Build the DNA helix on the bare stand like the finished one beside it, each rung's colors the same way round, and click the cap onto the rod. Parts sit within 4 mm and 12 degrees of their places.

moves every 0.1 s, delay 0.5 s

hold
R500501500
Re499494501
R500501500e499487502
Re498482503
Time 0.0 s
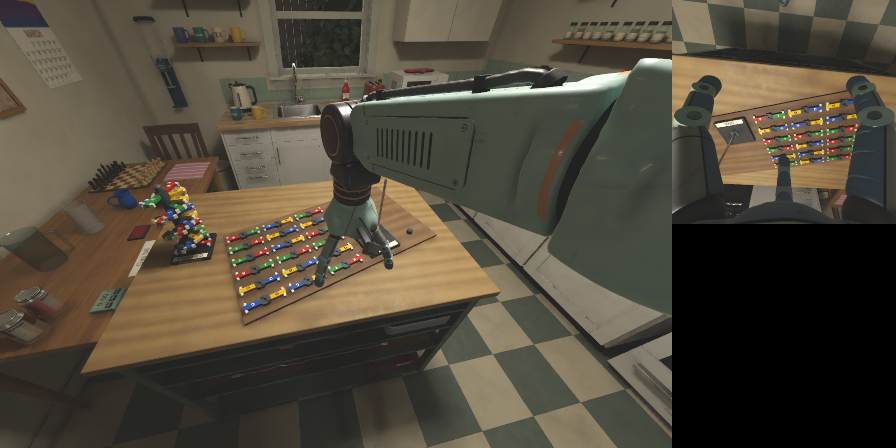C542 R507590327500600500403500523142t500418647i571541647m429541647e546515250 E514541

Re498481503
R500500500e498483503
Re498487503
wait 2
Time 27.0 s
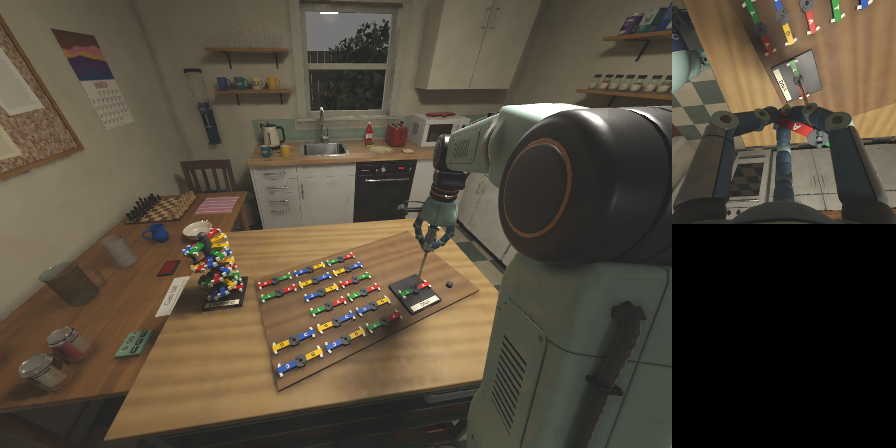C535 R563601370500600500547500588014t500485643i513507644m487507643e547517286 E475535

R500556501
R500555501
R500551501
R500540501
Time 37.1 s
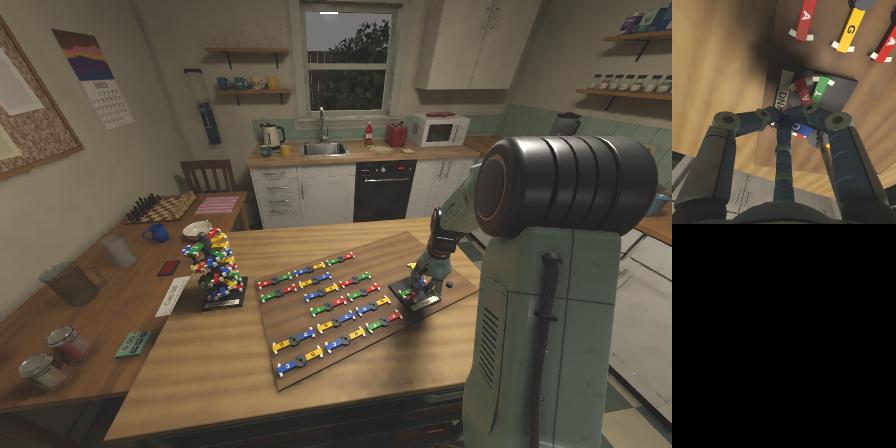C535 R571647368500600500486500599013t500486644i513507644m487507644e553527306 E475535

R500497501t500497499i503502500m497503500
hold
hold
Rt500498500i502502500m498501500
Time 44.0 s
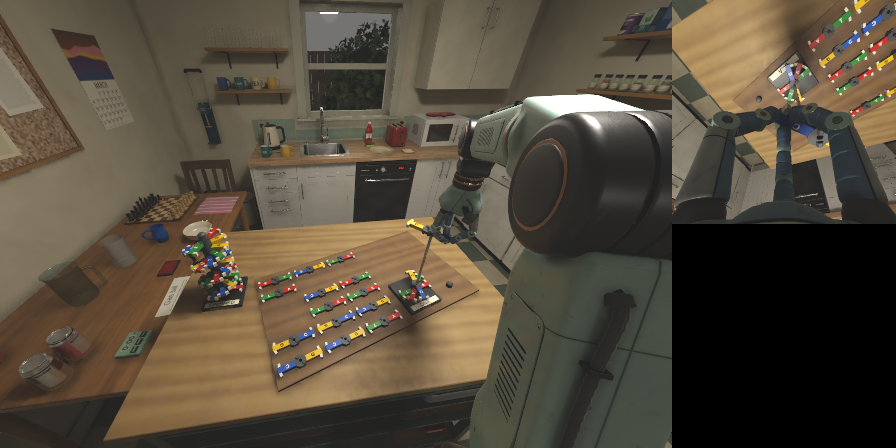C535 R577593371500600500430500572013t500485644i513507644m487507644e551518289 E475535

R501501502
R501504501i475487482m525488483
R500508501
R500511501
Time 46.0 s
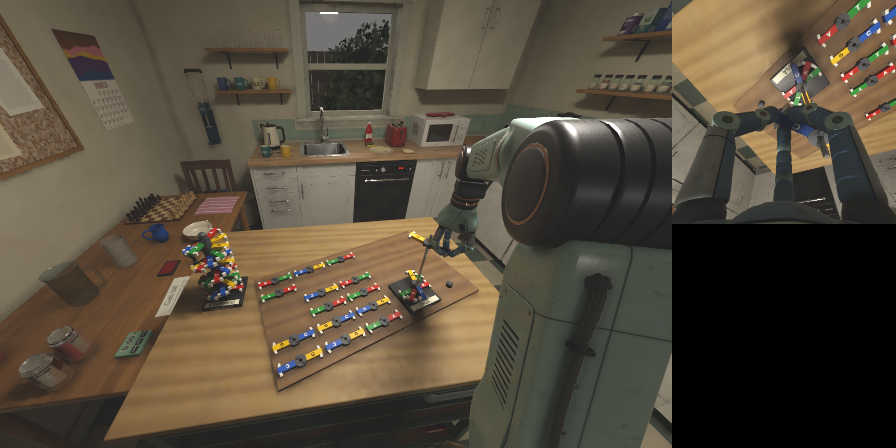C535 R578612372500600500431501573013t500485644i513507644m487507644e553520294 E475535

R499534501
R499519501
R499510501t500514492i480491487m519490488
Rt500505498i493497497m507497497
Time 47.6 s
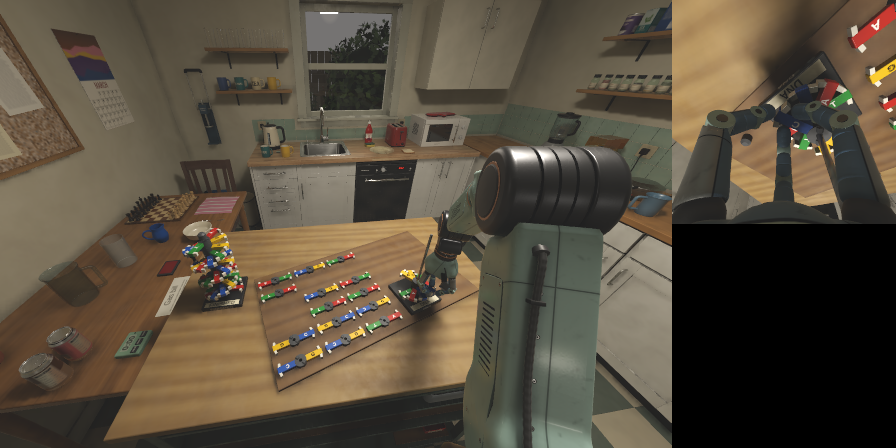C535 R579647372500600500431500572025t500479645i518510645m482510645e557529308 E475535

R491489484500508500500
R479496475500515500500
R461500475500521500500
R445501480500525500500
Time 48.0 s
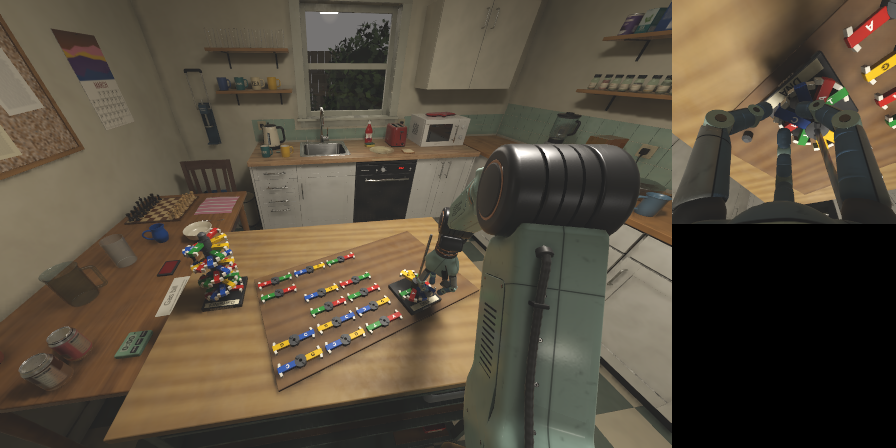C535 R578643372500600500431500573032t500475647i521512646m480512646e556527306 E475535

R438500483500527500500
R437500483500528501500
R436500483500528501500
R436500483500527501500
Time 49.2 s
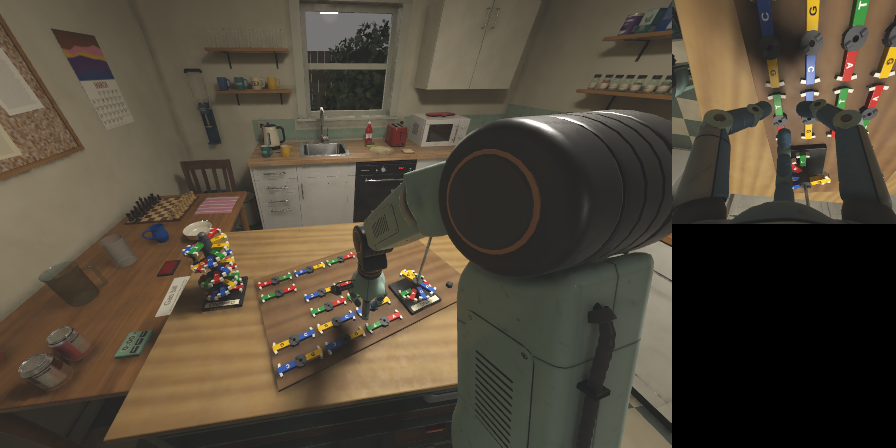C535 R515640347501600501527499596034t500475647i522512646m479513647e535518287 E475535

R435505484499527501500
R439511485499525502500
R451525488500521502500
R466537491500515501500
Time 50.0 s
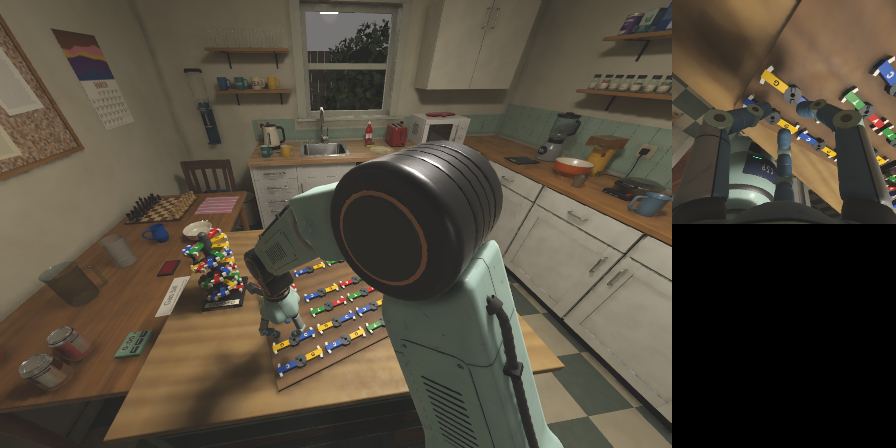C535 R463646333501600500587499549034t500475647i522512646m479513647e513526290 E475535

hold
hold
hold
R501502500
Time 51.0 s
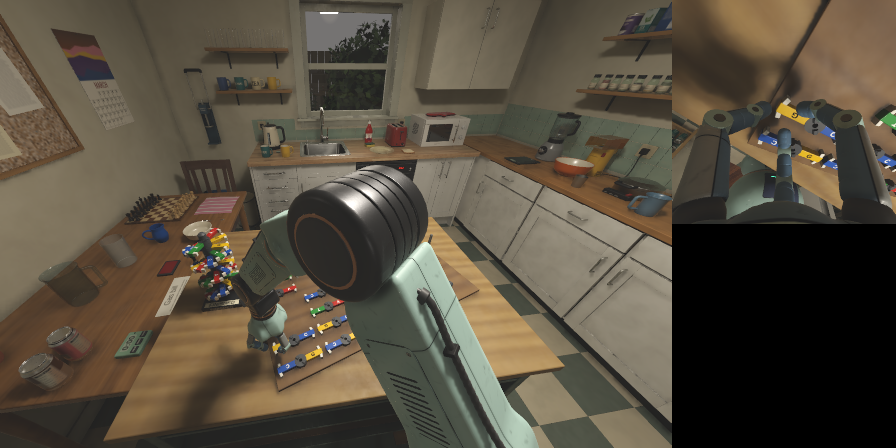C535 R458657332500600500590500543034t500475647i522512646m479513647e506531294 E475535

Rt500502501
Rt500502499i496498498m504498498
R500500500t500512493i483490489m517491489
R500496500t500520487i474485480m526485479
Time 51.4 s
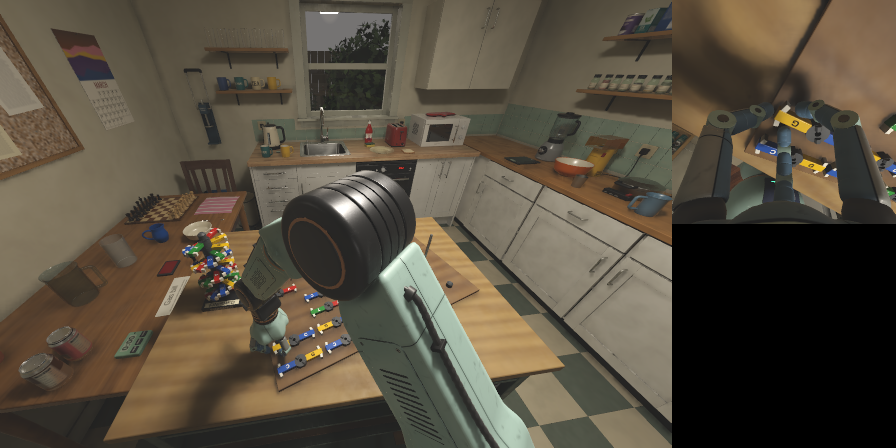C535 R458662332500600500591500542026t500479646i519511646m483510646e504533296 E475535

R500488500t500520488i474486481
R502471500500499500500t500518489
R506455499500498500500m524487482
R518445499500493500500i475487483
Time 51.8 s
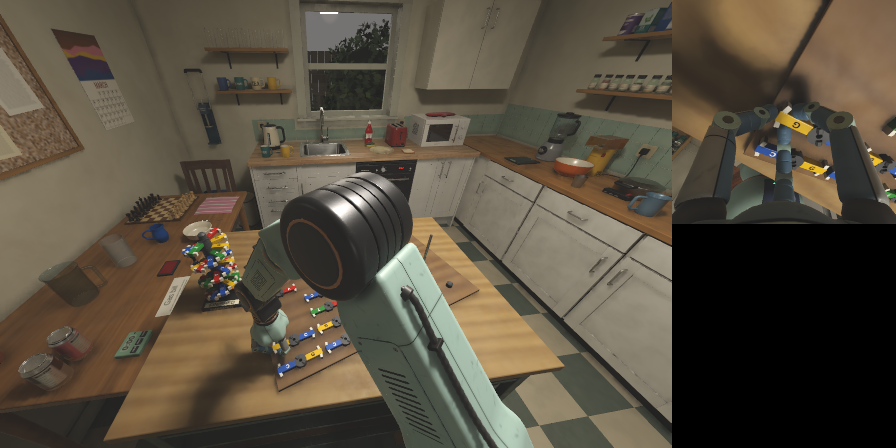C535 R458662332500600500591500542017t500483645i515508645m486508645e504533296 E475535

R532441499500487499500
R544442499500482499500
R552445498499478499500
R555448498499477499500
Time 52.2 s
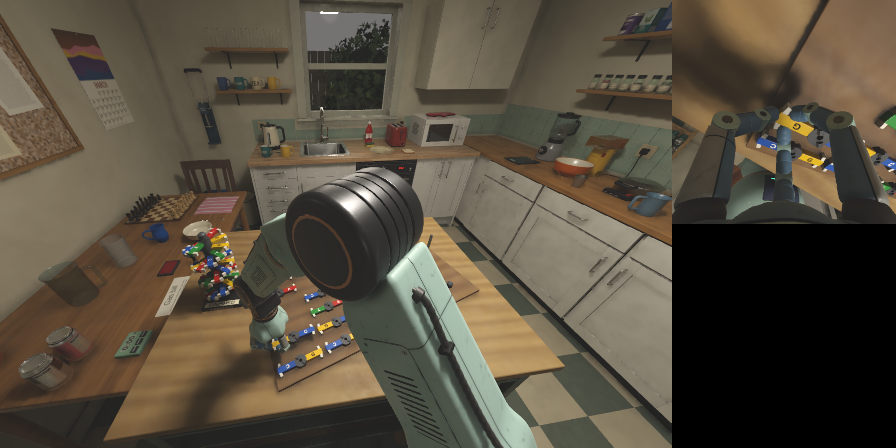C535 R459653332500600500590500543013t500485644i514507644m488507644e510528292 E475535

R556447499500477499500
R557446498500476498500
R557450498499476498500
R560456499499474498500
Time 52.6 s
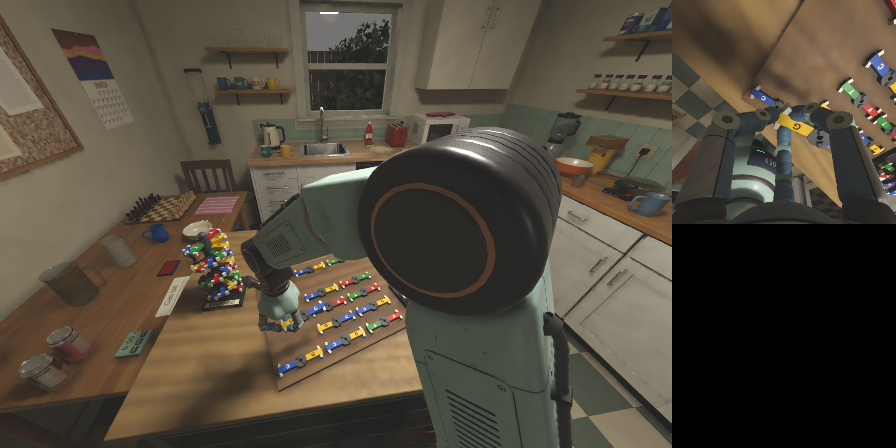C535 R473628332499600501579500561013t500486644i514508644m488507644e529516278 E475535

R564466499499473498500
R565481498500473499500
R565493498500473499500
R566499499500472498500
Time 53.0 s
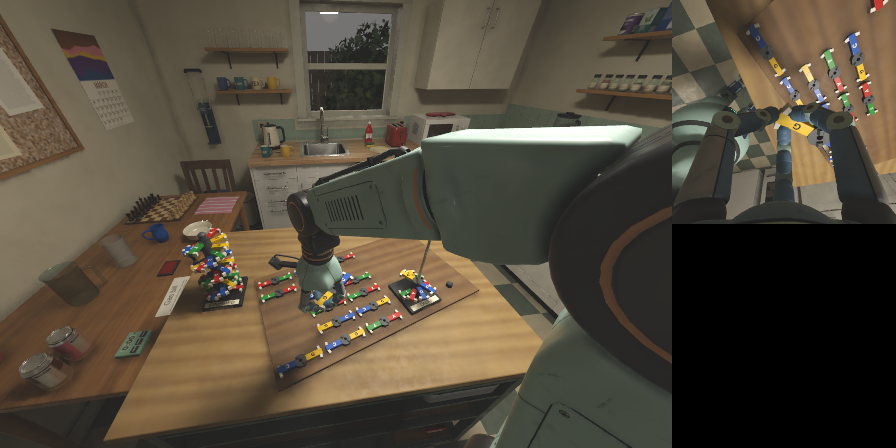C535 R497605331499600501553500585013t500486644i514508644m488507644e545512261 E475535

R566500499499472498500
R565501499499472498500
R546501499500481498500
R519501500500492498500
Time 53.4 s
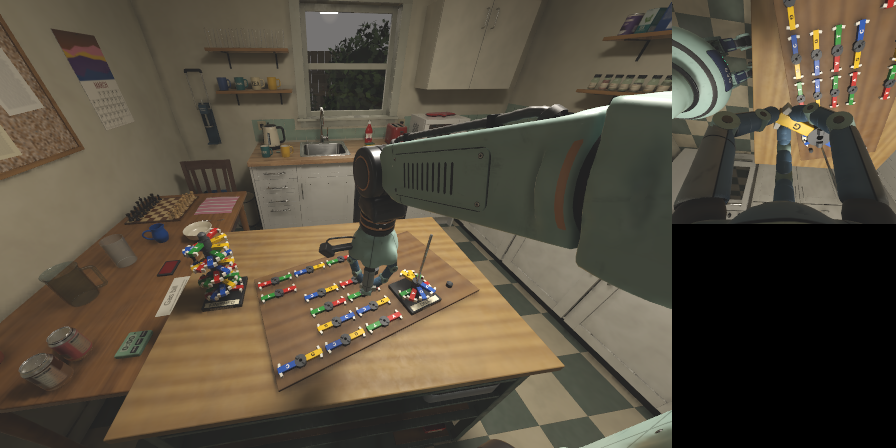C535 R524593331498600501516500599013t500486644i514508644m488507644e547512247 E475535

hold
hold
Rt500517490m525487481
R501500501
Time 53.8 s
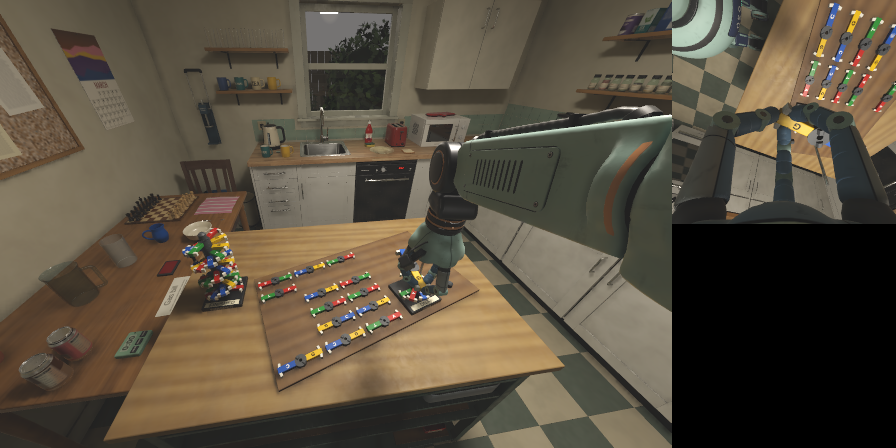C535 R552593330499600500477500597013t500486644i514508644m488507644e541512245 E475535

R503500504500497500500
R507500510500493500500
R515500525500484500500
R523500540500474500500
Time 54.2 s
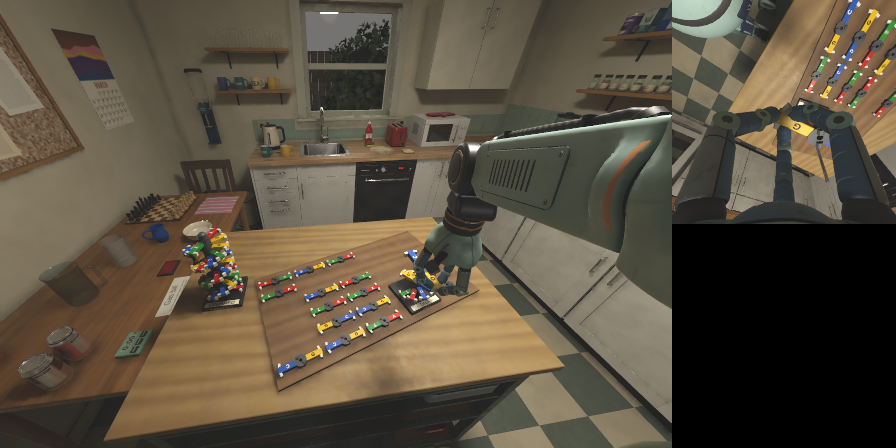C535 R554593331500600500473500596013t500486644i514508644m488507644e541512246 E475535

R530500550500467500500i474488482
R532500554500464499500
R533500556500463499500
R533500555500464499500
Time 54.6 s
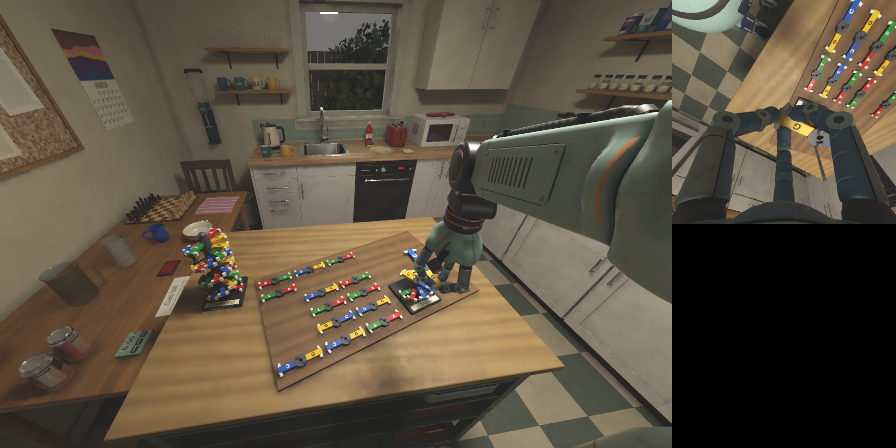C535 R556593334500600500466500594013t500486644i514508644m488507644e541512252 E475535

R531500552501466500500
R527500546501469500500
R519499531501479499500
R509499516501489499500
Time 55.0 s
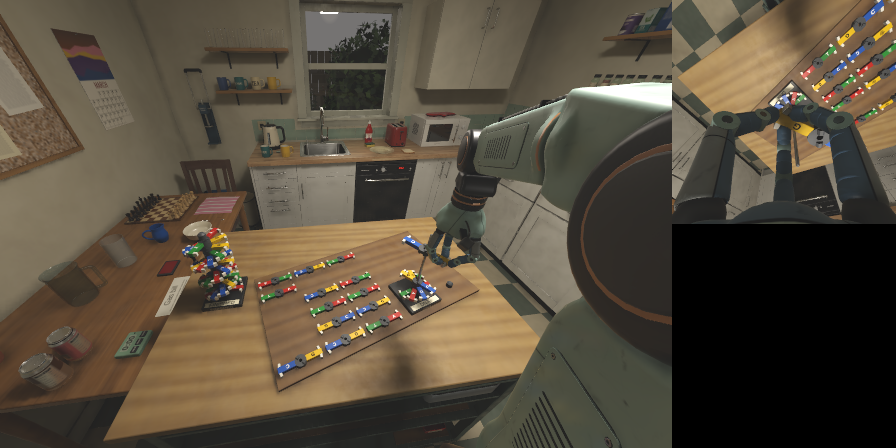C535 R568593355500600499426500567013t500486644i514508644m488507644e547514276 E475535

R503499506
hold
Rt500517491m526488481
hold
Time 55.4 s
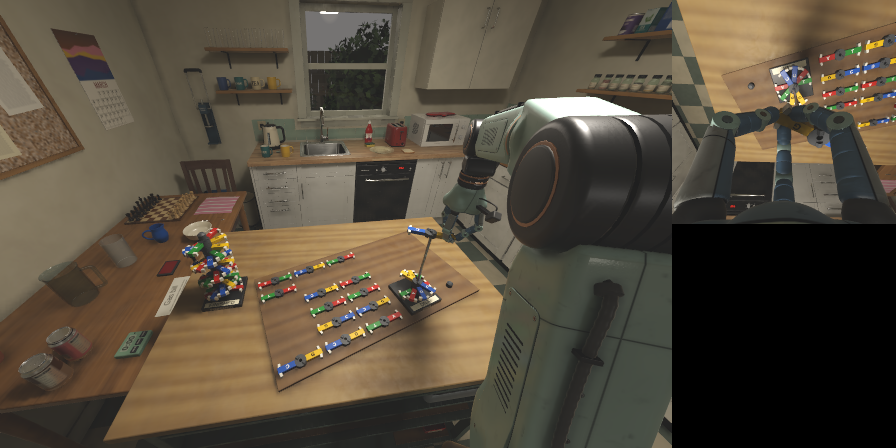C535 R581593376500600499403500525013t500486644i514508644m488507644e554521295 E475535

hold
R499500500500499500500
R499501501
R499504501
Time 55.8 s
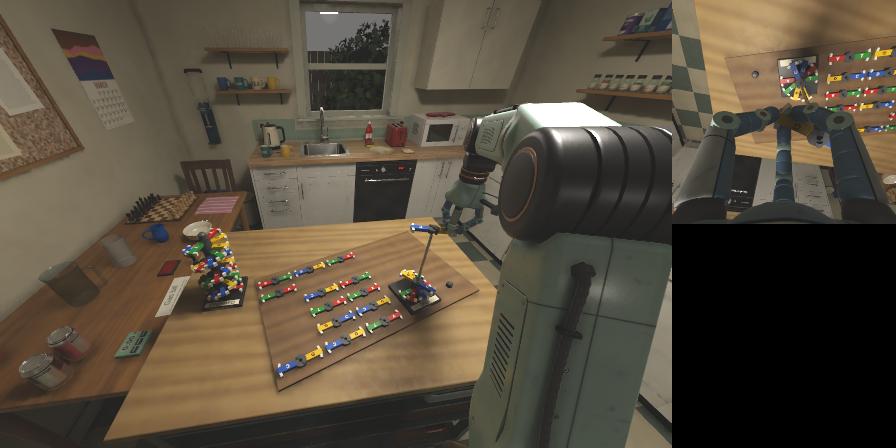C535 R582593379501600500402501519013t500486644i514508644m488507644e555521296 E475535

R499508500
R500512500
R500513500
R500510500
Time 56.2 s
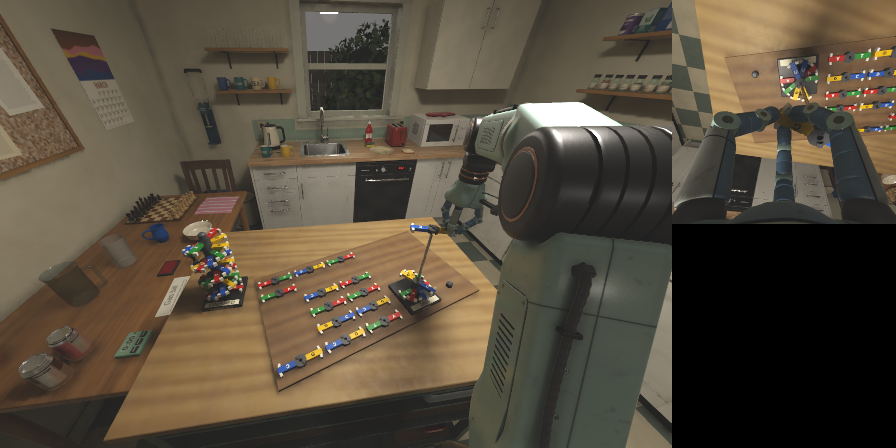C535 R582593379501600500402501518013t500486644i514508644m488507644e554521296 E475535

R500507500
hold
hold
hold
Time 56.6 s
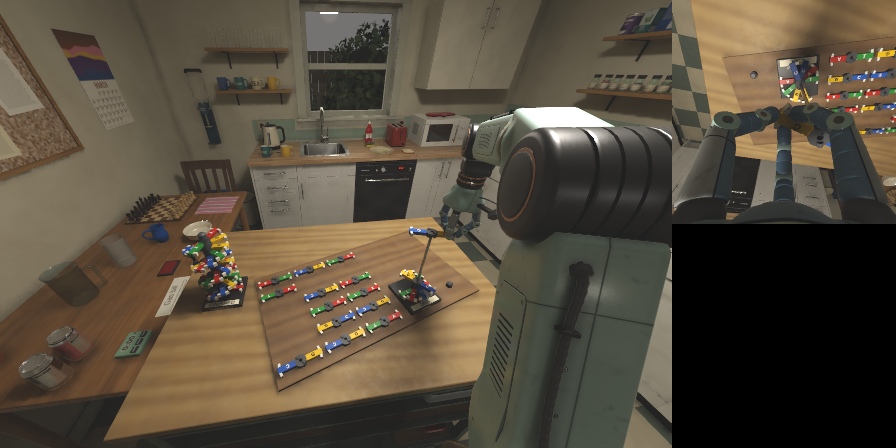C535 R582597379501600500402501518013t500485644i514507644m488507644e555522297 E475535

R499505500
R499513500
R500529501
R500544501
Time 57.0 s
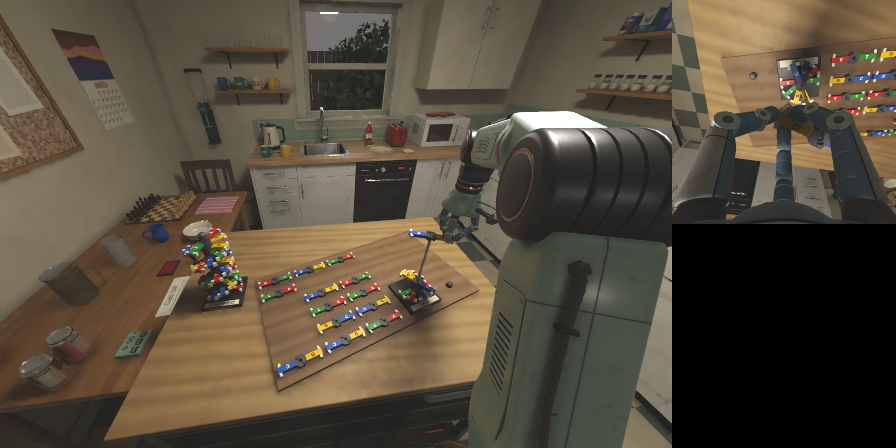C535 R582599379501600500402501518013t500485644i514507644m488507644e555522297 E475535

R500553501500499500500
R500557500
R500557500
R500554500
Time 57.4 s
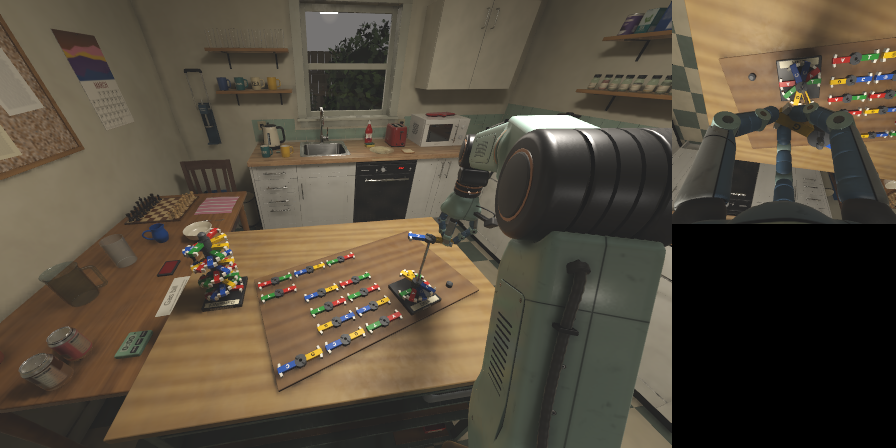C535 R582605379501600500402501518013t500485644i514507644m488507644e555522298 E475535

R499543500
R499531500t500517490i474489483
R500518500
R500508500t500513493i479491488m520491487
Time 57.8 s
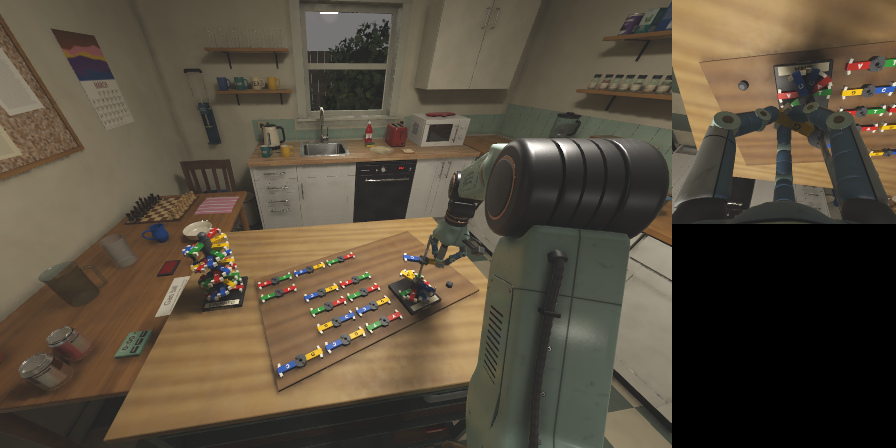C535 R582630379500600500402500518013t500485644i514507644m488507644e557527305 E475535

R499503501t500505498i492497497m507497497
R499501500t500499500i501500500m499500500
R500499500t500497500i502501500m497501500
R500497500t500496500i503502500m497502500
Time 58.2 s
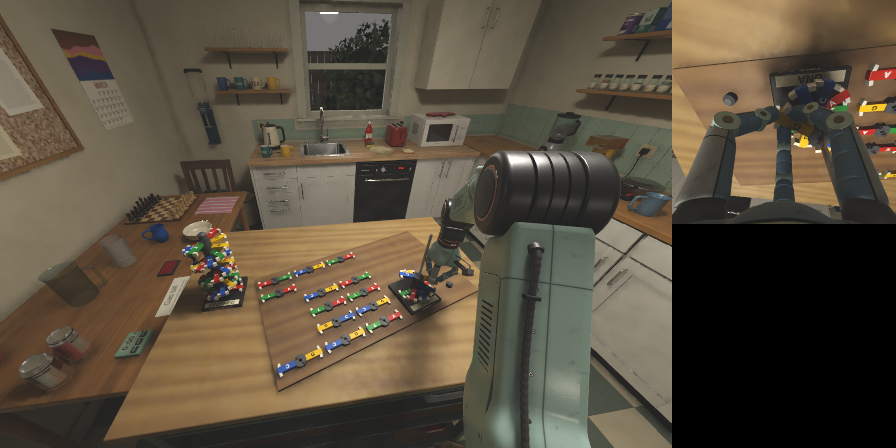C535 R582644379500600500402500518013t500485644i514507644m488507644e558531311 E475535

R500498500500500500500
R500499500
Rt500498501m497501501
Rt500497501i502502501m496502501
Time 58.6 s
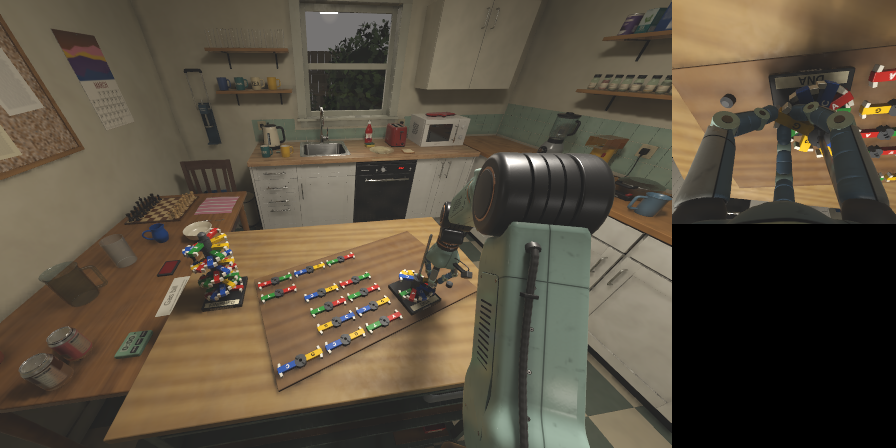C535 R582645379500600500402500518018t500483645i516508644m486508644e558531311 E475535

R499499500t500496501i503502502m495502502
R499495500i503502502m496502502
R500490500t500498501
R502484499i501501500
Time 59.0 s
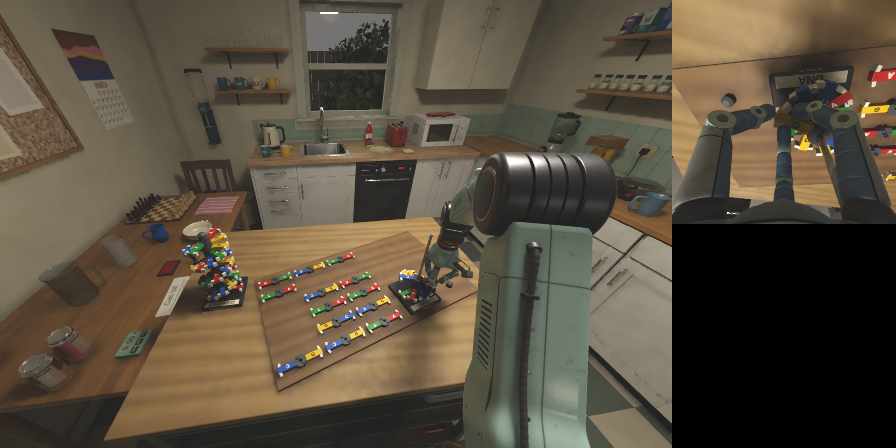C535 R582644379500600500402500518023t500480645i518509645m484510644e559531311 E475535

R504482495t500499500i501501500
R509489482500498500500
R512496467500497500500
R504500453500495500500
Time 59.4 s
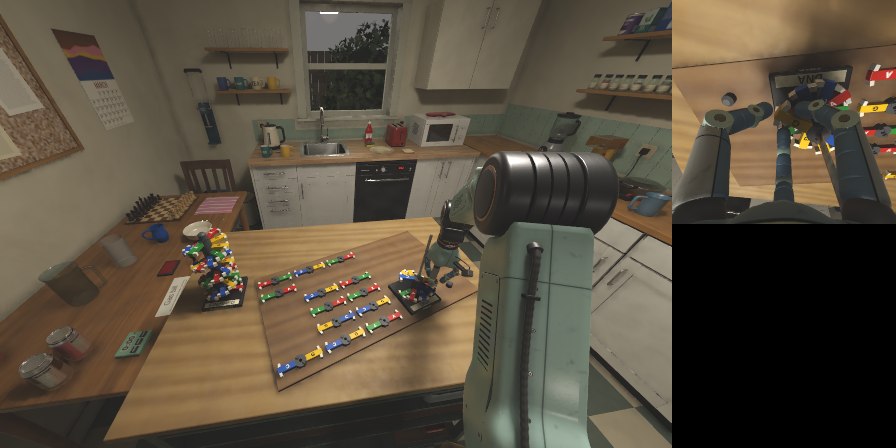C535 R582642379500600500402500518032t500476646i521511646m479512647e558530310 E475535

R491500445499494500500
R481500445499493500500
R476500452499493500500
R467500472499493500500
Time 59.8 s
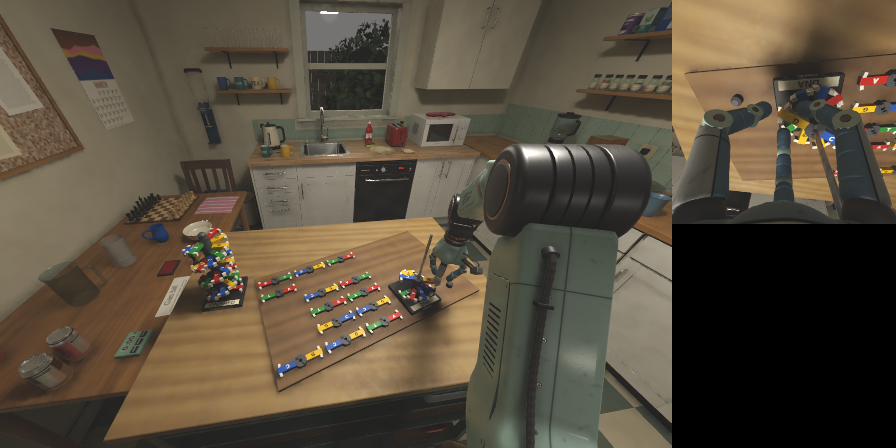C535 R586637372500600501401500515033t500475646i522512646m479512647e558526303 E475535

R457500492499493500500
R448501509500493500500
R443501519500493501500
R442500523500493501500
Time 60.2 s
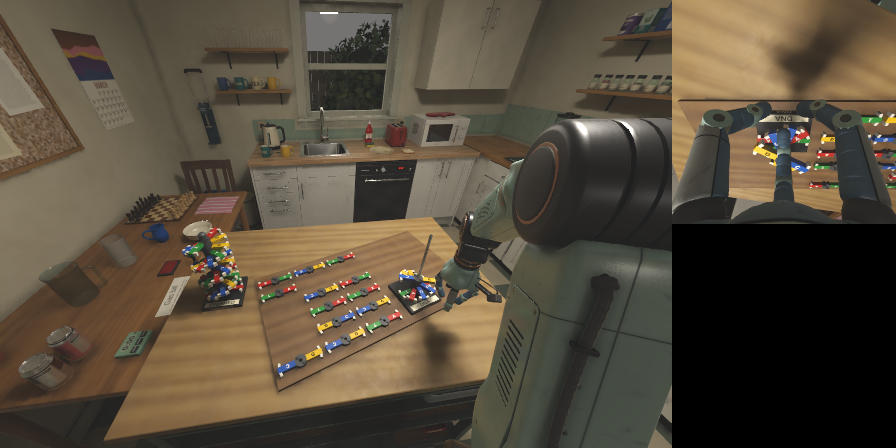C535 R579637349500600501400500506033t500475646i522512646m479512647e553518288 E475535

R441500523500493501500
R440500523500493501500
R441499523500493501500
R442500524500493501500
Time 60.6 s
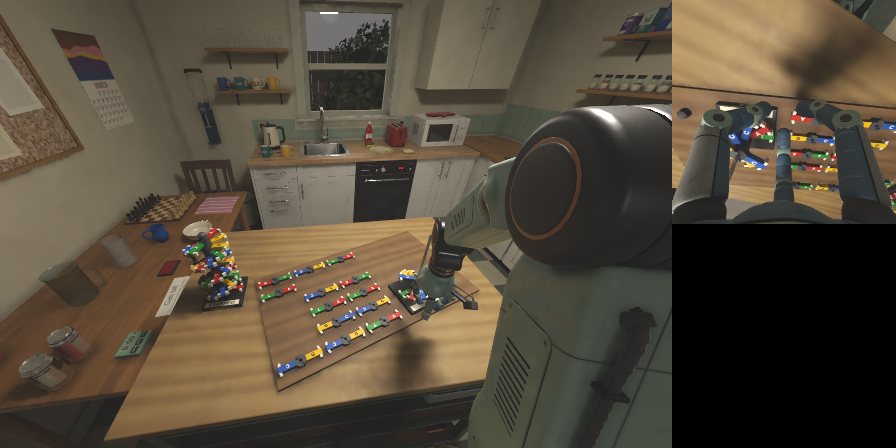C535 R558637350501600500400501495033t500475646i522512646m479512647e546517285 E475535

R441500523500494501500
R441500523500494501500
R441500523500493501500
R441500523500493501500
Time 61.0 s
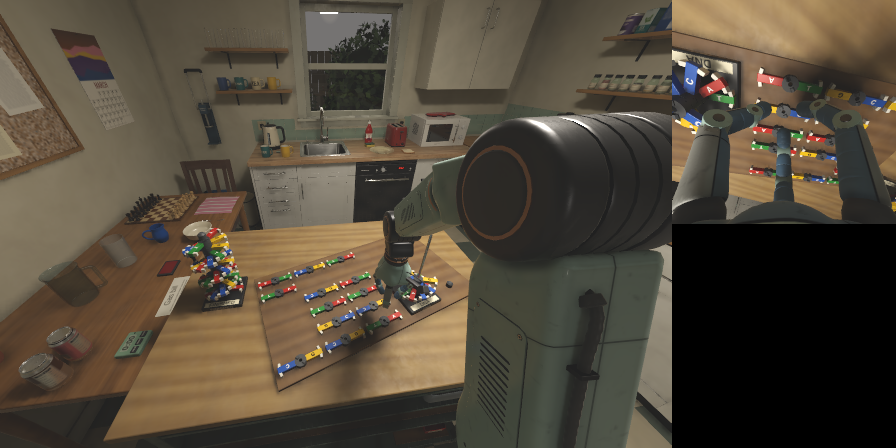C535 R533637359501600500401501484033t500475646i522512646m479512647e540519291 E475535

R441500523500493501500
R441500523501493501500
R441502523501493501500
R443511522500493501500
